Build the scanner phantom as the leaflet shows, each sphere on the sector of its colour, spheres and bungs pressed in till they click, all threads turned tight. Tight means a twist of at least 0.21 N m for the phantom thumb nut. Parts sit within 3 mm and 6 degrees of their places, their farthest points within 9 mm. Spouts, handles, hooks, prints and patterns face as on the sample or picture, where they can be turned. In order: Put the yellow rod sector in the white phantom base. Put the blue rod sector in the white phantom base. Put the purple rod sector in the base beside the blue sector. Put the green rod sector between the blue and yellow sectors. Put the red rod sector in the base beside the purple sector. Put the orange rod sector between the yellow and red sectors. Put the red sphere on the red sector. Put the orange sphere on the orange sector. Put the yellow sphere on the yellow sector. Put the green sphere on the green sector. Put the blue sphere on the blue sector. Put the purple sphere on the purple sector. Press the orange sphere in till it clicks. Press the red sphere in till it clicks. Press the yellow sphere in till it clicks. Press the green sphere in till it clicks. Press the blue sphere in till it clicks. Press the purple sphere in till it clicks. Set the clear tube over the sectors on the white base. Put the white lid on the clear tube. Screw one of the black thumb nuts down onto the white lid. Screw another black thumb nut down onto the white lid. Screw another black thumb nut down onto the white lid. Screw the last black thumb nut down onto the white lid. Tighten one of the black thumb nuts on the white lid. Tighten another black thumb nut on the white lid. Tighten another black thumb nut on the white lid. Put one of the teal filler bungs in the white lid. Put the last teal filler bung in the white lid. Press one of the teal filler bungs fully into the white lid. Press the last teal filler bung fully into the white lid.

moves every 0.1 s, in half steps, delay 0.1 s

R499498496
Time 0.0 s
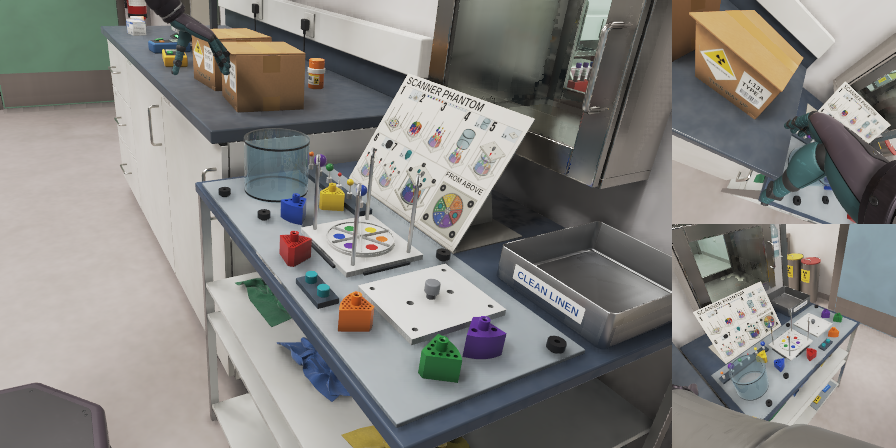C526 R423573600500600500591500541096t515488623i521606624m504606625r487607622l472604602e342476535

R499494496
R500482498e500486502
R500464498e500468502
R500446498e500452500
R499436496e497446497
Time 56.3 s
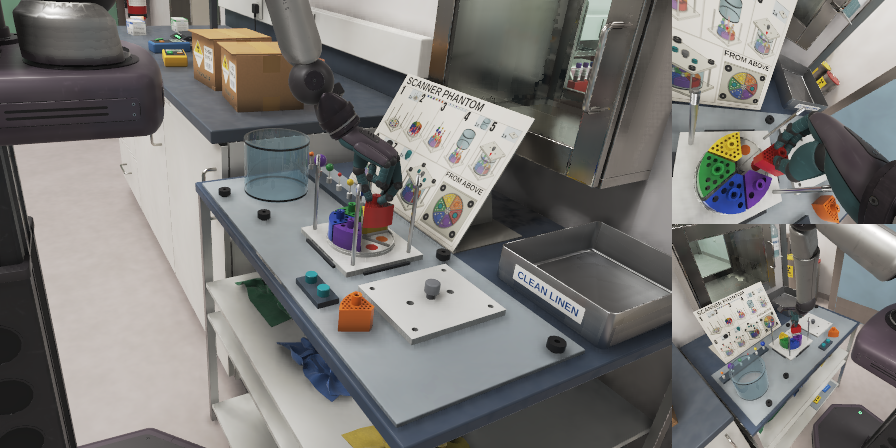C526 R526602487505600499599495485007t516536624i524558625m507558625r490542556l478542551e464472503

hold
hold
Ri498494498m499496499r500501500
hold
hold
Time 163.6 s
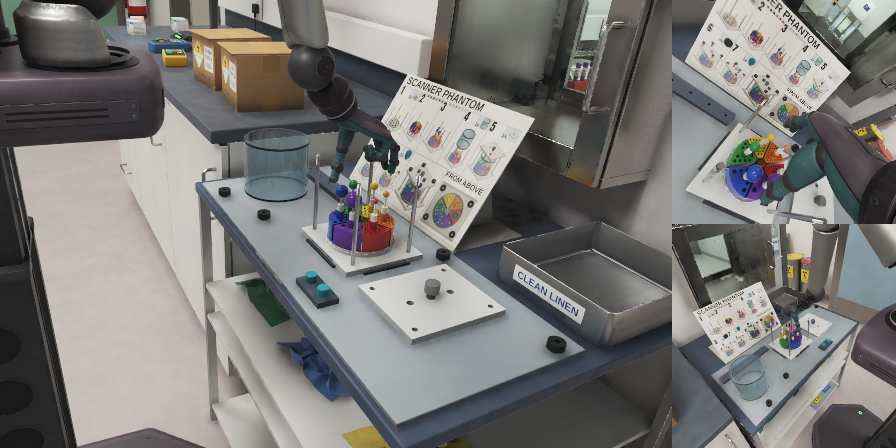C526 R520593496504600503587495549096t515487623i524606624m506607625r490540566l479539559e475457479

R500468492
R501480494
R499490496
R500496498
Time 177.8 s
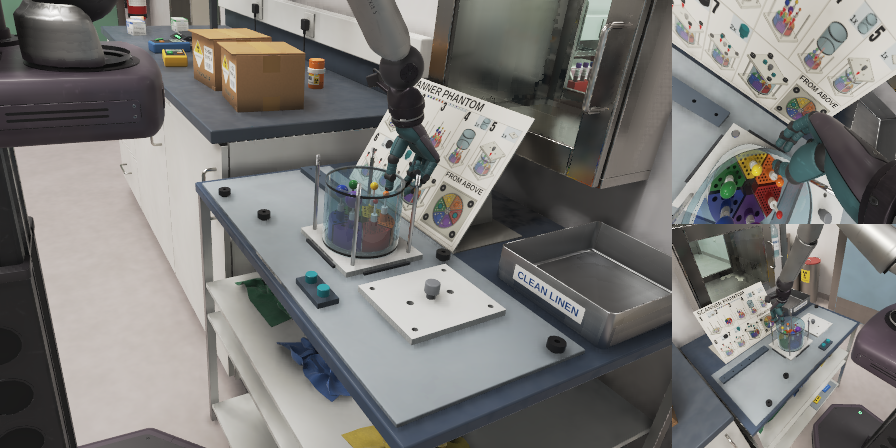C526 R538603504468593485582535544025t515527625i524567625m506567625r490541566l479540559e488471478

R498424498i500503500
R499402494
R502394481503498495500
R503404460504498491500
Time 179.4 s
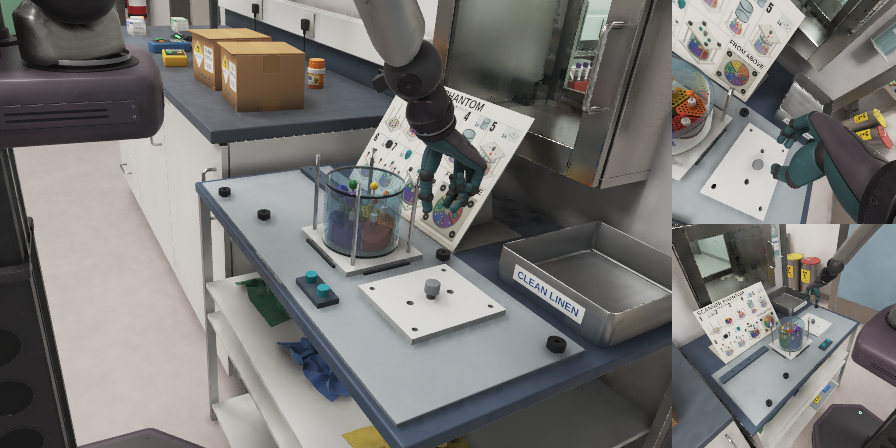C526 R549594449495600499587505549032t515524625i524570625m506571625r490541566l479540559e488467407

R499614486507500486500
R495604495506500488500e514628425
R496582499504500491500e506606443
R496558499503500493500e502580463
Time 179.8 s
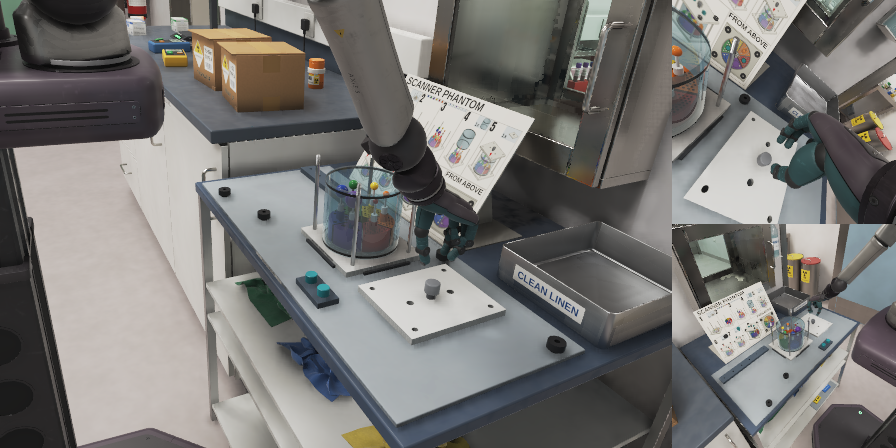C526 R549613447502600502587497549032t515524625i524570625m506571625r490541566l479540559e492489393

R498532500e500542480
R497512503502500498500e501520494
hold
R498498500
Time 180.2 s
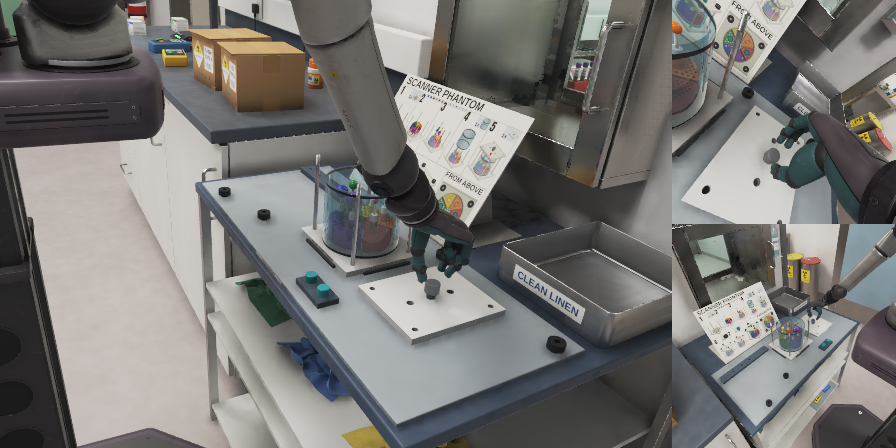C526 R549617448504600503587495549032t515524625i524570625m506571625r490541566l479540559e492495390

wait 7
R498498502
hold
hold
hold
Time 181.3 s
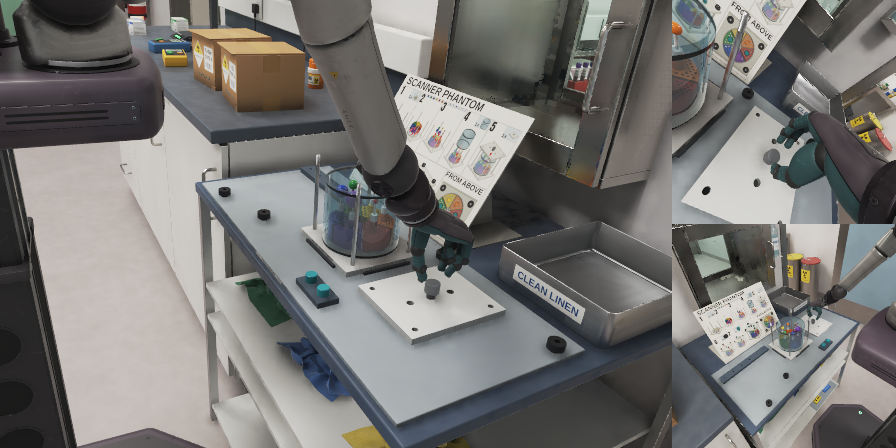C526 R549617448504600504587495549032t515524625i524570625m506571625r490541566l479540559e492495391

R497514503
R497530505
R497540505
R498536502
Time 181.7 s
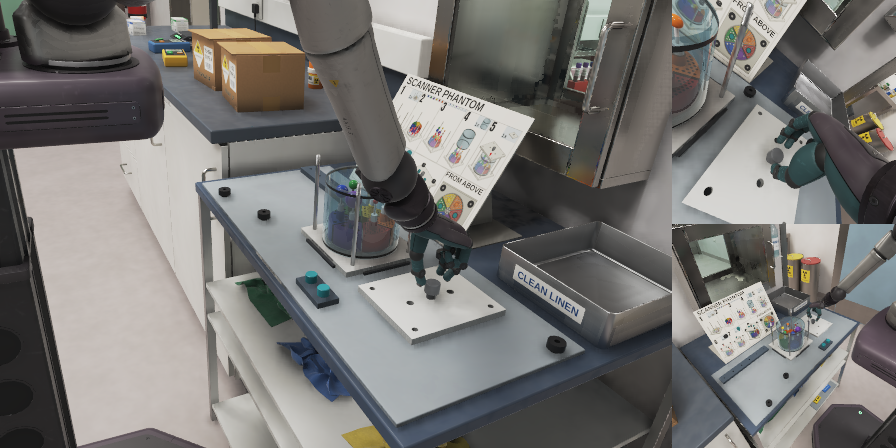C526 R549621448504600504587495549032t515524625i524570625m506571625r490541566l479540559e493499391

R498524502
hold
hold
hold
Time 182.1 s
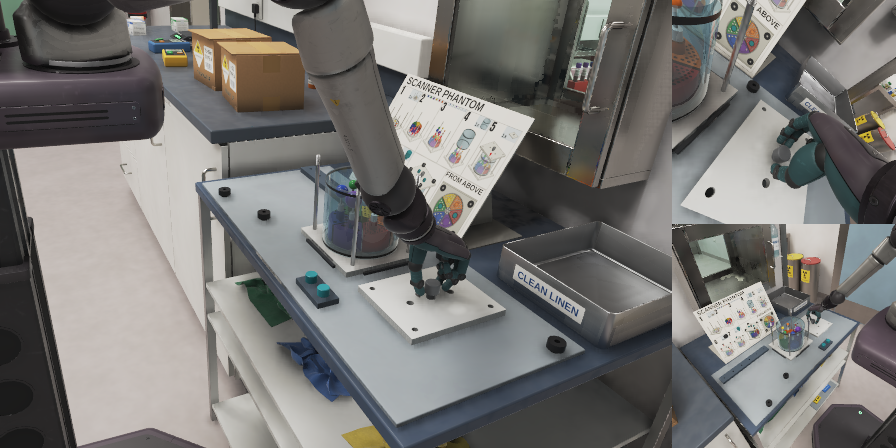C526 R549624449504600504587495549032t515524625i524570625m506571625r490541566l479540559e493502390

hold
Rt500507500i500495500m500495500
hold
Rt500507500i500495500m500495500
Rt500501500i500495500m500495500
Ri500495500m500499500
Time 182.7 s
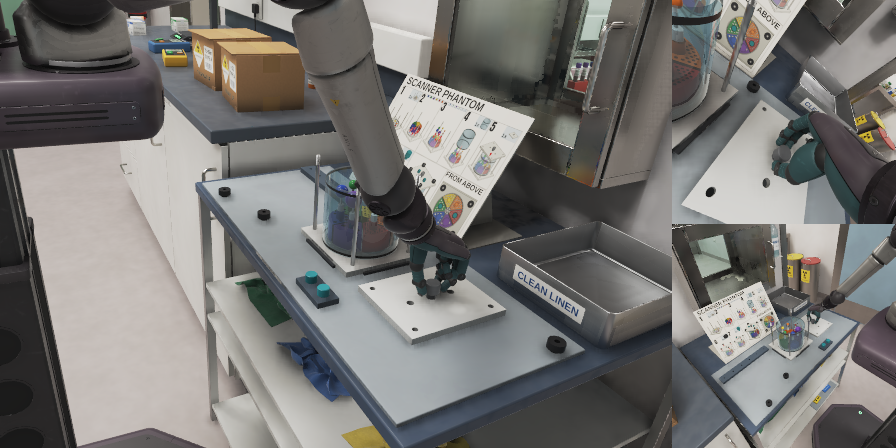C526 R549624448504600504587495549021t515529625i524565625m506566626r490541566l479540559e493502391

Rt500503499i499500500m500499499
Rt501512497i499498499m500496498r500500499
Rt502519494i499495498m500493497r500500497l500500497
Rt502517495i499494498
Rt501515496m500492497r500500497
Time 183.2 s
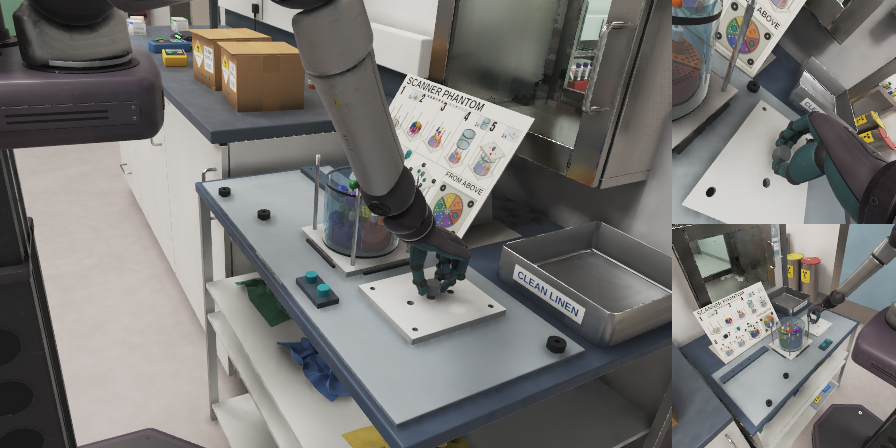C526 R549624448504600504587495549019t515531624i524563625m506565625r490541564l479540557e493502390

R498486500i499493498r500500497l501501498
R498464500500496500500r500500497l501501498
R498436500500488500500t501516495m499492497r500500497l500501498
R500410500500476498500t501518495i499492498m499491497r500500497l500500498
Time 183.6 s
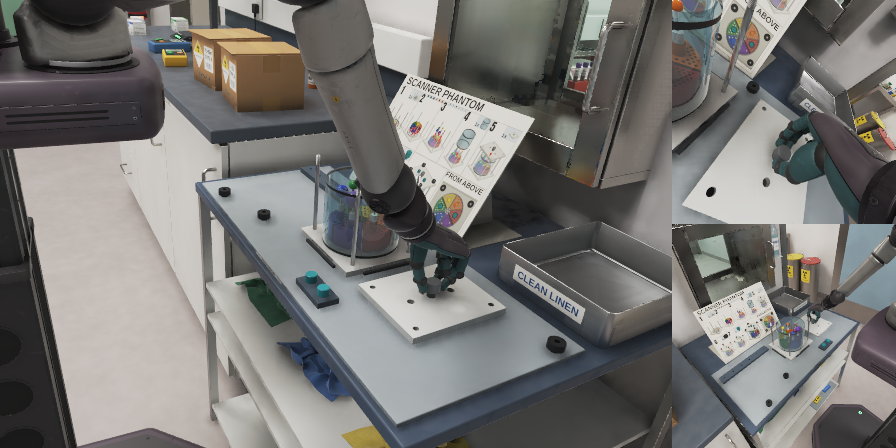C526 R549621449504600504587495550019t515531625i524563625m507565625r490541560l479541555e492497390

R498388498500466500500t502520493i499491497m499490496l500500498
R498372498500456500500t502520493m500489496r500501498l500501498
R498364498500450500500i498491497
R498364500500448500500r499501498l500501499
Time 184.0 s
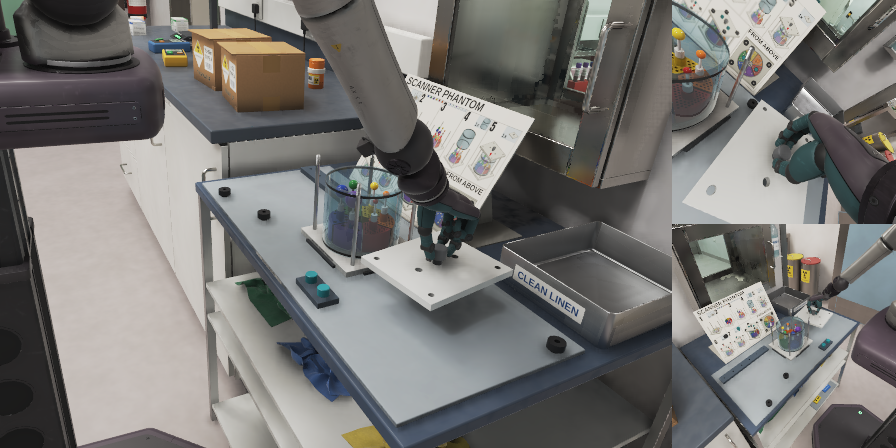C526 R549602449503600504574495567017t515532624i524563625m506565626r490541558l479541552e484484386

R493372514500444500500
R484384538500440502500
R470412568500436502500r500502499
R458444595500438502500
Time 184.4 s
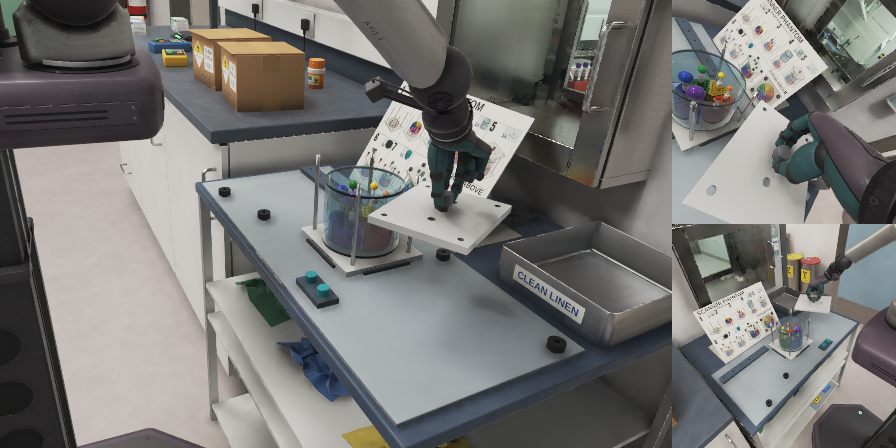C526 R548580452501600505546495589018t515532624i524563625m506565626r490542556l478542551e479477384

R450472616500440502500
R447484622500444502500
R446486625500444500500
R445486623502444500500
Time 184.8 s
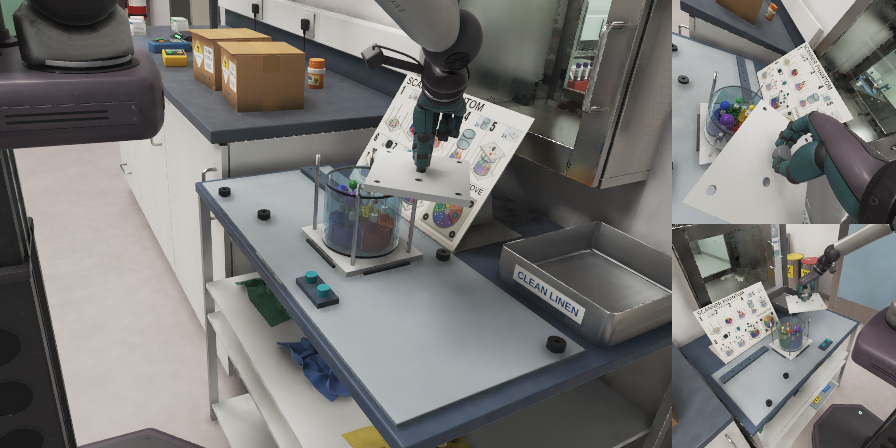C526 R539575472499600504510496599018t515532624i524563625m506565626r490543556l478542551e487478392

R445486623502444500500
R447486620500444500500
R451492611500446500500
R457502594500452500500
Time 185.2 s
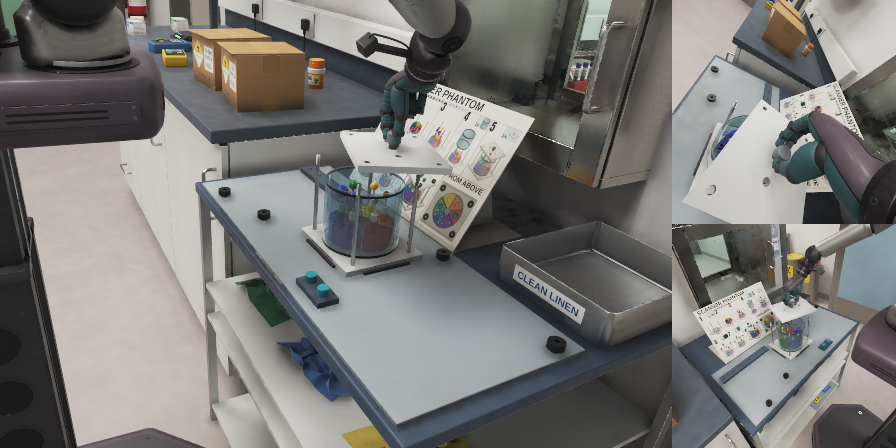C526 R529573494497600504475496597018t515532624i524563625m506565626r490543556l478542551e496482406

R469514564500462502500
R481524535500472500500
R492522512500482500500
R497514503
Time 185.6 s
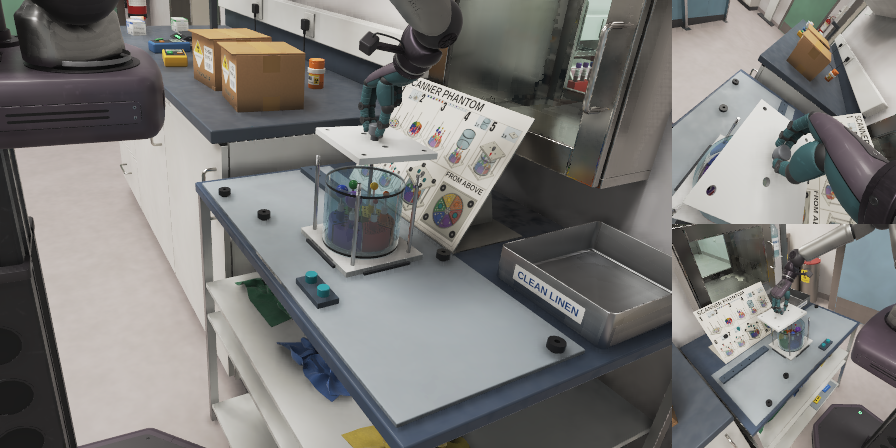C526 R524577505496600503454496589018t515532624i524563625m506565626r490543556l478542551e501487414

hold
hold
hold
hold
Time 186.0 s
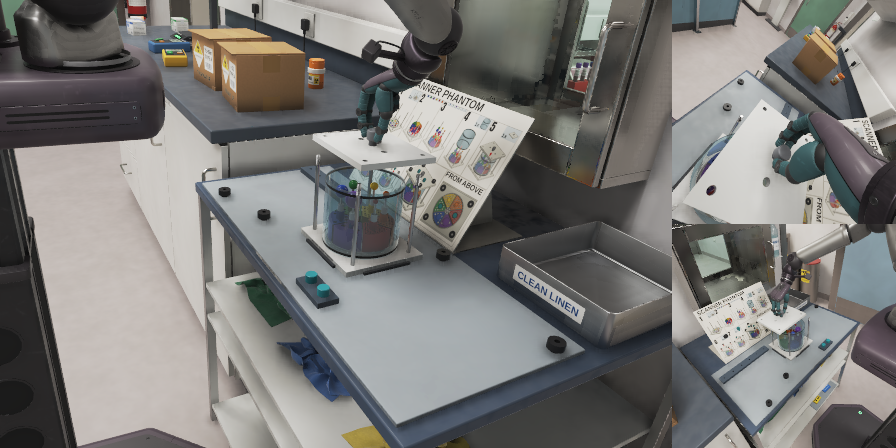C526 R524578505496600503452496587018t515532624i524563625m506565626r490543556l478542551e501488415

hold
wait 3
R495496485
R491496469502498500500
R486498456
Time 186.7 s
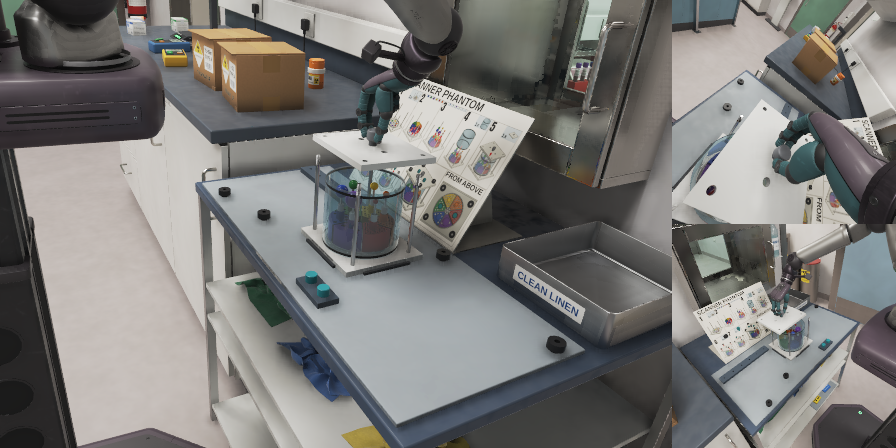C526 R524578504496600503452496587018t515532624i524563625m506565626r490543556l478542551e501488413

R486498454
R487502460502500500500
R489504470
R492506481
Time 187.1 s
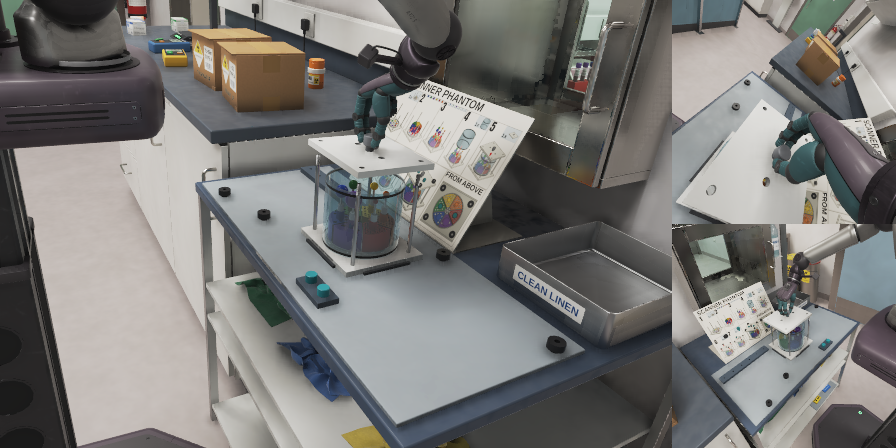C526 R522579496496600504451495587018t515532624i524563625m506565626r490543556l478542551e498487406

R496508493
R498510498
R498512500t501519493
R498508498
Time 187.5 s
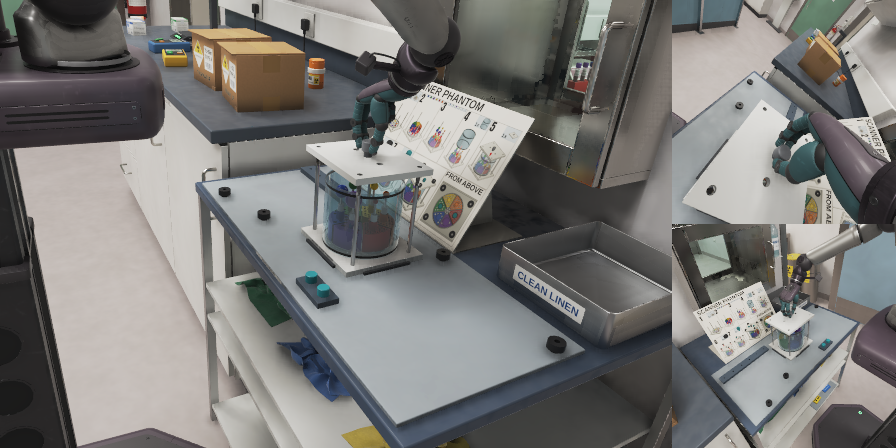C526 R522581495496600504451494587018t515532624i524563625m506565626r490543556l478542551e498488406

hold
R498496498500500498500
hold
R498496500
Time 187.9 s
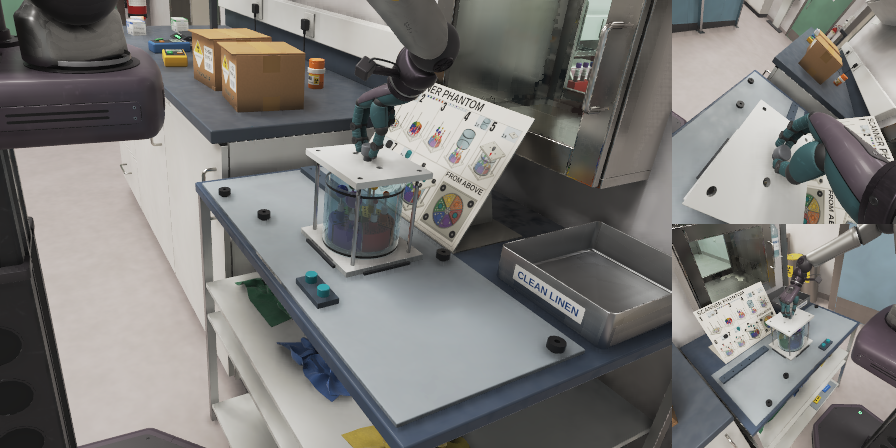C526 R522582495496600504451495587018t515532624i524563625m506565626r490543556l478542551e498489406

R498498500
R498508500
R498518498
R498524498
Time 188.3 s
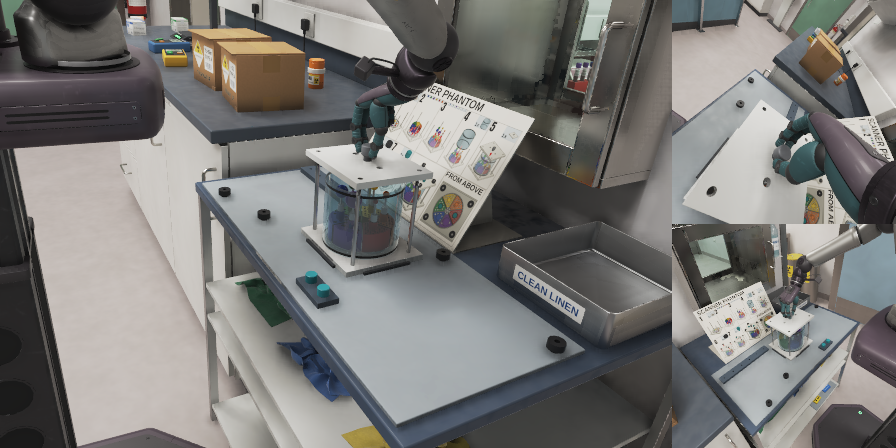C526 R522583495497600504451495587018t515531624i524563625m506565626r490543556l478542551e499490406

R498524498
R498520498
R498514498
R498508498
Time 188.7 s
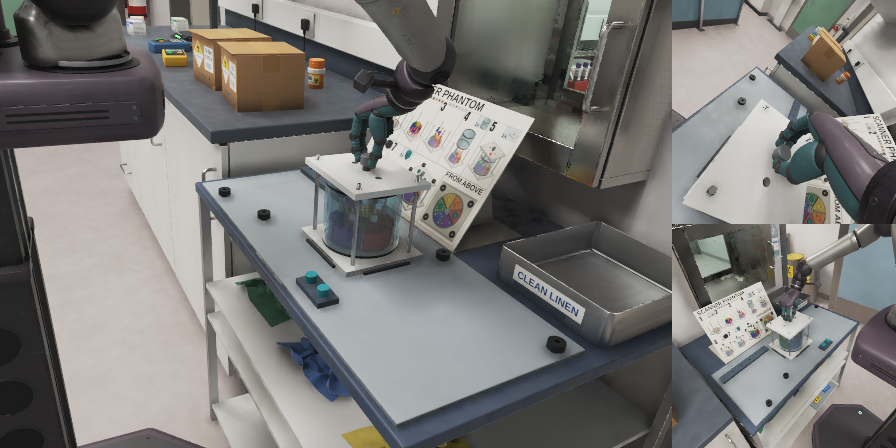C526 R522588495496600504451495587018t515531624i524563625m506565626r490543556l478542551e500492407

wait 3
R498500498t501510498i499496499m500494498
Rt500499500i500499500m500499500
Rt500498500i500502500m500502500
Rt500496500i500504500m500504500
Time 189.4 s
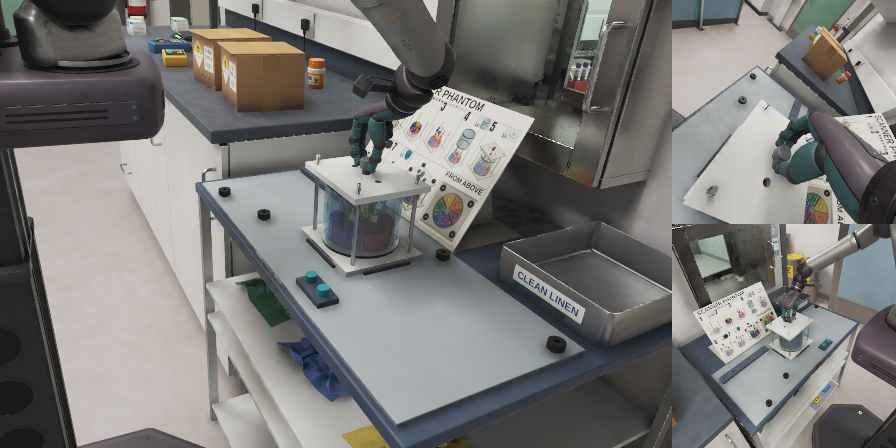C526 R522589495497600504451495587020t515530625i524563625m506566626r490543556l478542551e500493407

Rt500493500i500507500m500507500r500499502l500499501
Ri500507500r500496503l501498505
R498498500t500497500i500503500m500501500r500499505l500499503
Rr500499503l501498503
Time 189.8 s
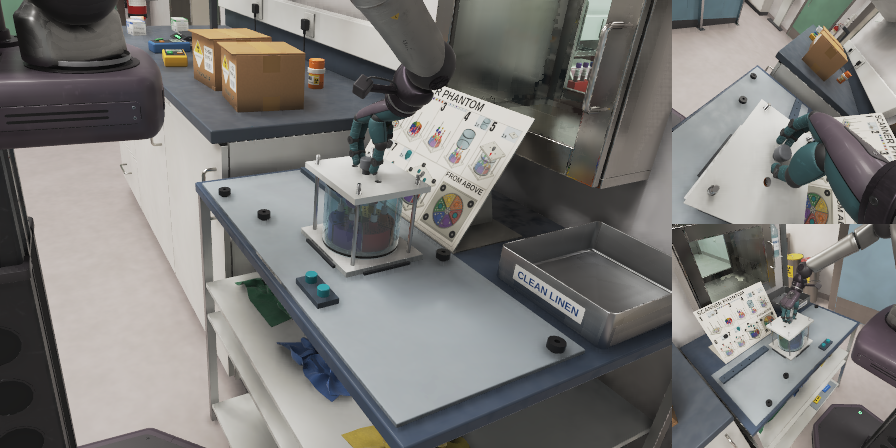C526 R522589495497600504451495587034t514523625i524571625m506573626r490540558l479540554e500493407

Rr500501505l501498503
hold
Rr500501503l500500502
Rr500500502
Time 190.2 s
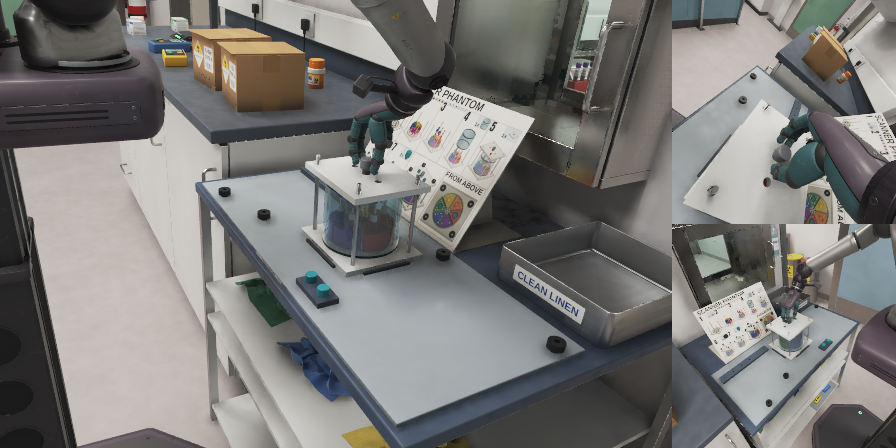C526 R522589495497600504451495587033t514523625i524570625m506571626r490541564l479538558e500493407

Rl500500501
Rr500499501l500500501
R498488500t501498499i500502500m500501499r500499501
R498470500500502500500
R505450497500506500500t500498500m500501500
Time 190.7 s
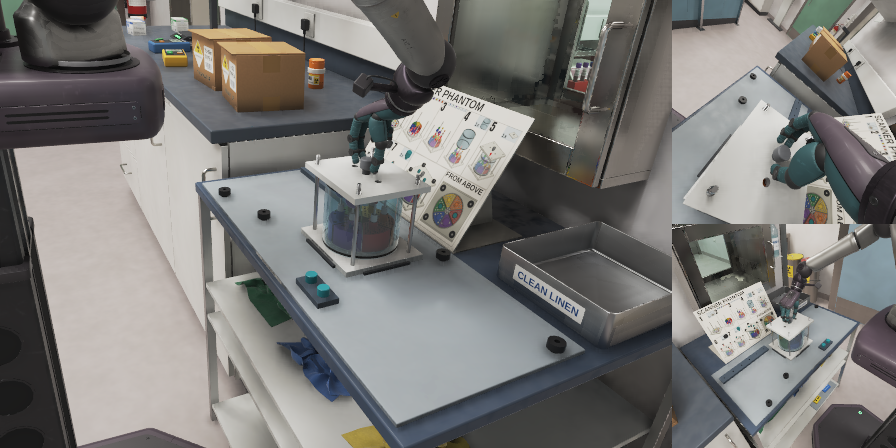C526 R522587495497600504451495587035t515522624i524572625m506572625r490540566l478539559e499492407

R521436493500514500500
R546448488500520500500
R578480481500524500500
R601512473500524500500
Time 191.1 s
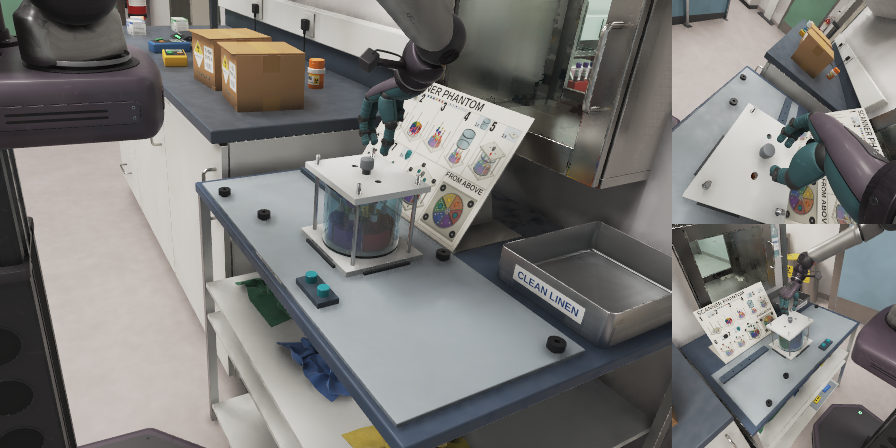C526 R529578493497600504461495592037t515521624i524572625m506572625r490540566l478539559e498487405

R610530471500526500500
R608540472500526500500
R603550473500528500500
R591568476500528498500
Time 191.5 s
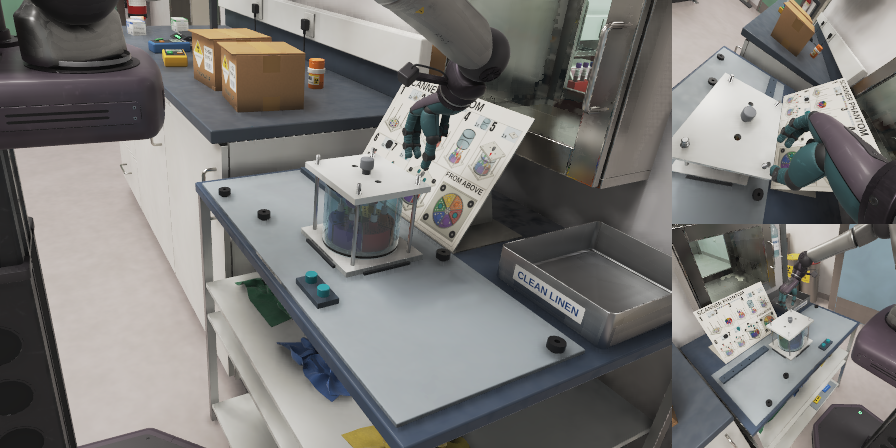C526 R549585488497600505476495597037t515521624i524572625m506572625r490540566l478539559e501496408

R573586480500528498500
R552602486500528498500
R531612491500528498500
R516612497500524498500
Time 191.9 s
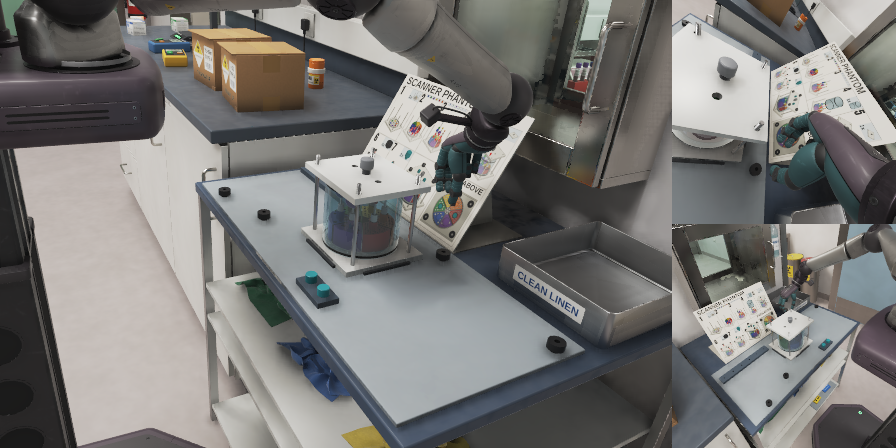C526 R560603486498600505494495600037t515521624i524572625m506572625r490540566l478539559e504509411

R503604497500520498500
R500586500502516498500
R498564500502512498500
R498540500500508498500
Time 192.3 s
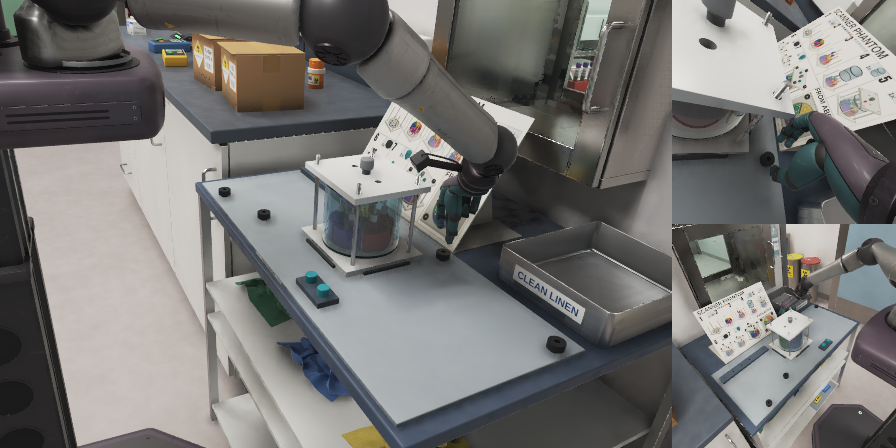C526 R561619485499600506504494600037t515521624i524572625m506572625r490540566l478539559e504520412

hold
R496504501500502500500
hold
R498498498
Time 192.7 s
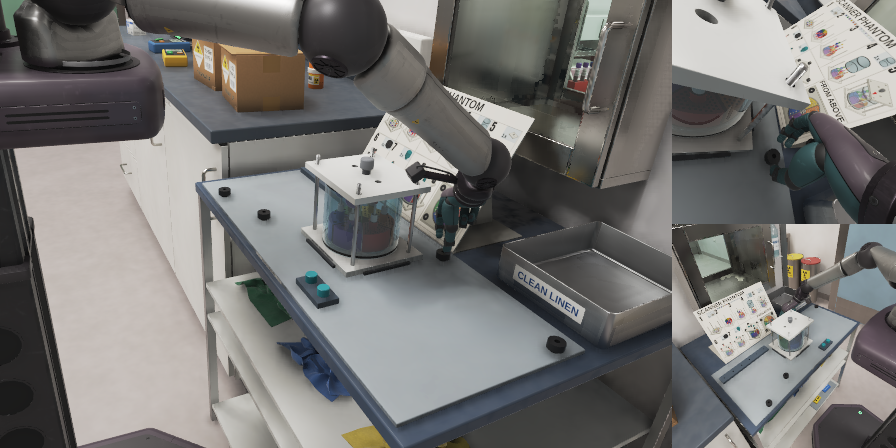C526 R561622485499600506506495600037t515521624i524572625m506572625r490540566l478539559e504521413

hold
hold
R498498500
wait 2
R498514502
R499530506
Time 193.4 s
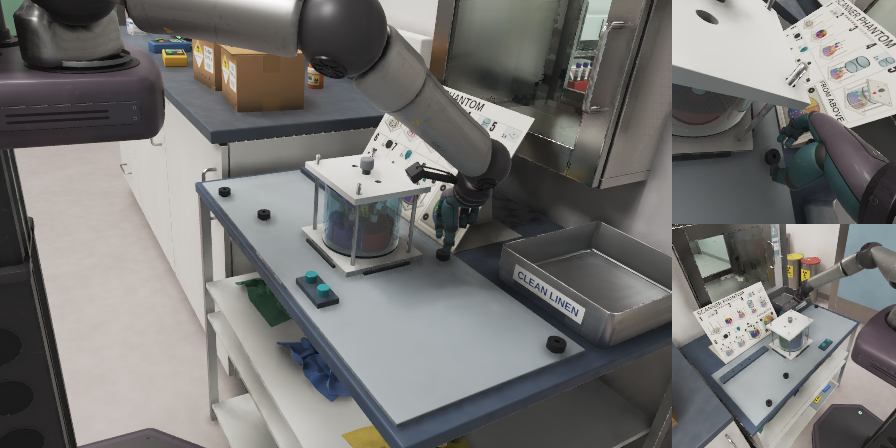C526 R561622485499600506507494600037t515521624i524572625m506572625r490540566l478539559e504522413

R499540506
R499536504
R500522500
R498510500
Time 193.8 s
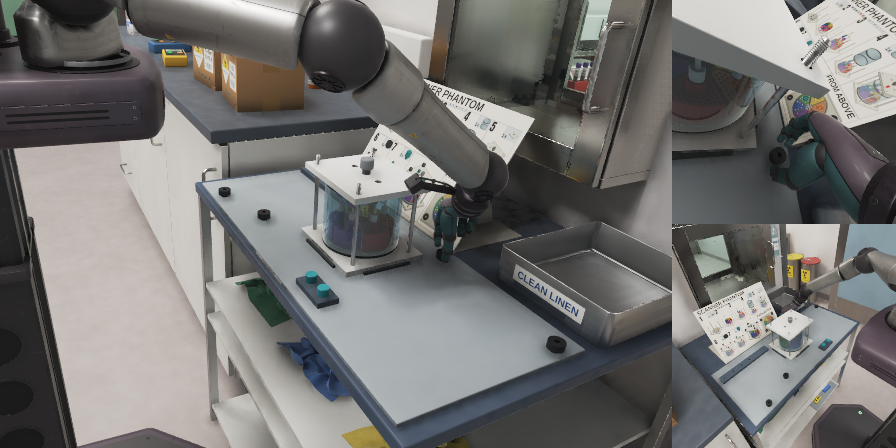C526 R562628486499600506507494600037t515521624i524572625m506572625r490540566l478539559e504527415

hold
hold
hold
Rt500506500i500495500m500495500
hold
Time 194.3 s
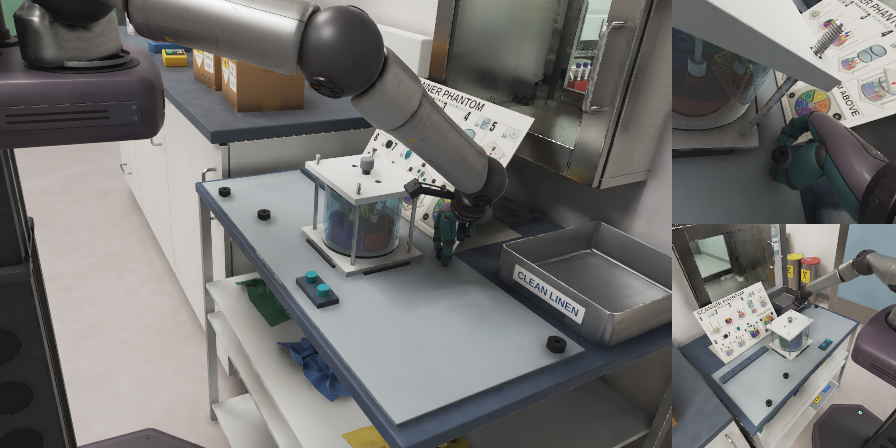C526 R562629486499600506506494600034t515522625i524571625m506571625r490540566l478539559e504528416

Rt500506500i500495500m500495500
Rt500505500i500495500m500495500
Rt500504500i500495500m500495500
Rt500500499i500495500m500494500
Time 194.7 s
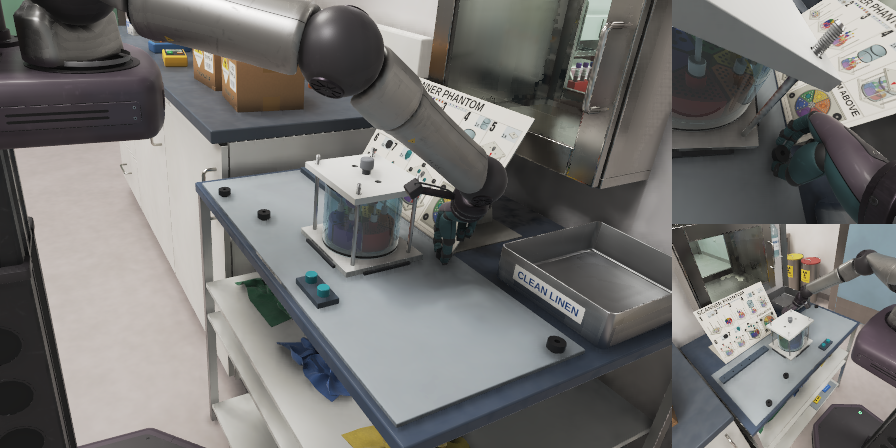C526 R562629486499600506506494600022t515528625i524565626m506565626r490540566l478539559e504528416

Rt500504499i499499500m500498499
Rt501511497i499498499m500497498r500500498l501501499
Rt502517496i499496498m500496497r500500497l501501497
Ri499494498m500494497r500500497
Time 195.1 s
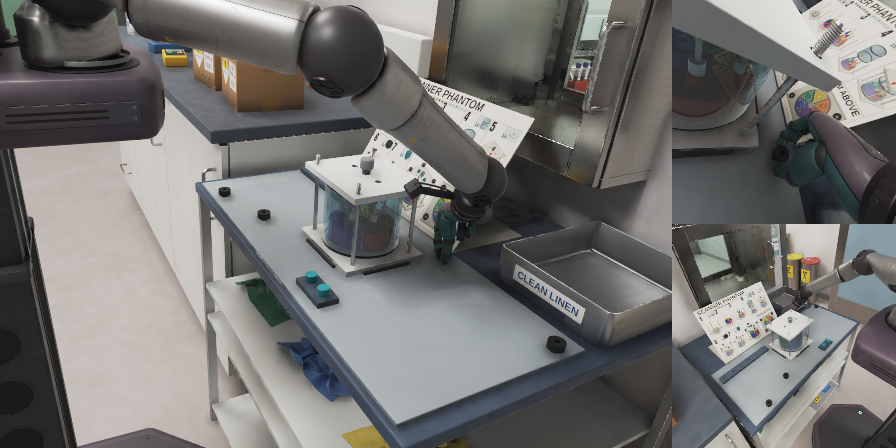C526 R562629486499600506506494600020t515529624i524565625m506564625r490540564l479539558e504528416

R498486498i499492498m500493497r500500497l500500498
R498466498500498500500r500500497l500500498
R500436498500492500500r500500497l500500498
R498410500500486500500r500500497l501501498
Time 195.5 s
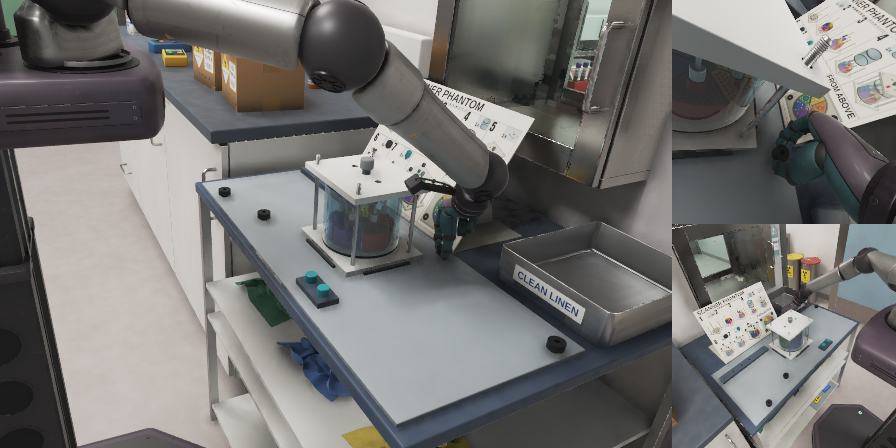C526 R562624486499600506505494600020t515530624i524565625m507564625r490540561l479540555e505524414

R498388500500478500500e502434491
R498376500500474500500r500501497l500501498
R493372497500470500500
R483372496500466502500
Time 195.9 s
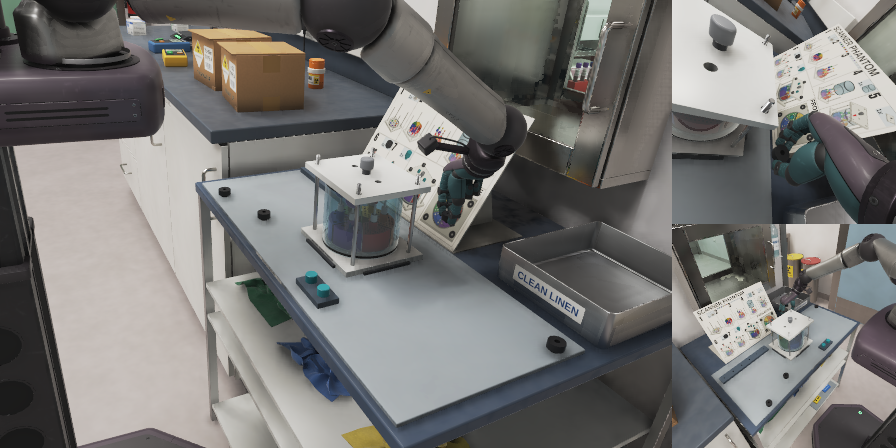C526 R561603486499600505490494599020t515529624i524564625m507564625r491541557l479541552e505511413

R461380488498464502500r499501499l500501499
R436394481498462502500
R411418471498460500500
R392444467500460502500t501513496m499493498r500501499e466448448
